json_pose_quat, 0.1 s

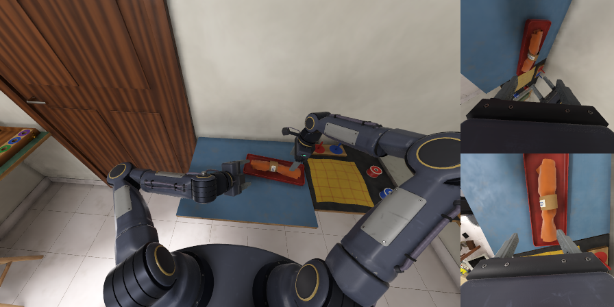R 529 -232 155, 2 11 -99, 99 -17 0, 80. L 418 -28 197, 63 -57 -52, 70 13 70, 80. Base. Camera 50 6 746, 64 5 -77, 8 -100 0
{"right": {"position": [0.529, -0.232, 0.155], "rotation": [0.038, -0.763, -0.644, -0.043], "gripper": 0.080}, "left": {"position": [0.418, -0.028, 0.197], "rotation": [0.486, 0.657, 0.573, 0.058], "gripper": 0.080}, "base": [0.000, 0.000, 0.000]}

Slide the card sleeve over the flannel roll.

{"done": true}
